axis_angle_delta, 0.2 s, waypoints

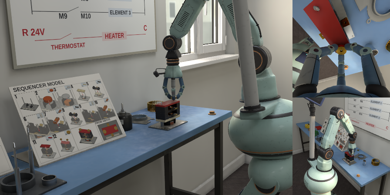R 343 62 128, 0 0 -100, 53 -85 0, 21, tips 0 -18 146, 17 9 146, -16 9 146. Base. Camera -562 1434 445, 60 -77 -19, -79 -61 -4

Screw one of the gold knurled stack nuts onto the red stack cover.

position: 0.1 0.0 0.0; rotation: 0.00 0.00 -1.00 54.5; gripper: 0.7; thumb: 0.0 1.2 -0.5; index: -1.7 -0.7 -0.8; middle: 1.4 -0.8 -0.7
base: 0.0 0.0 0.0
